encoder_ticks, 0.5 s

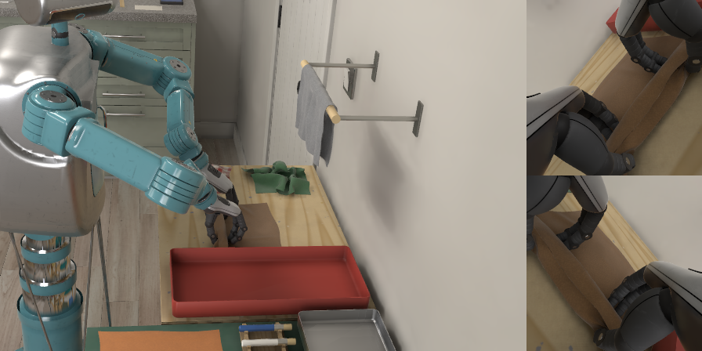R joints 83 36 -113 116 25 -62 90, 449 -103 17, 0 0 -100, 97 25 0, 29, tips 15 25 124, 21 69 125, 4 70 125. L joints 74 23 -102 109 25 -74 88, 443 24 17, 0 0 -100, -97 23 0, 29, tips 15 -25 125, 21 -69 125, 4 -69 125. Torso joints 320. Base. Camera 262 -1662 1019, 15 87 -46, 99 -14 8
2998,2454,757,3362,2327,1342,3076,29,15,25,124,21,69,125,4,70,125,2888,2310,886,3291,2328,1211,3046,29,15,-25,125,21,-69,125,4,-69,125,320,0,0,2048

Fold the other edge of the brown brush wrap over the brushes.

2999,2451,759,3356,2331,1345,3073,50,15,15,124,21,79,125,4,79,125,2890,2310,887,3286,2331,1215,3042,50,15,-14,125,21,-79,126,4,-79,126,320,0,0,2048
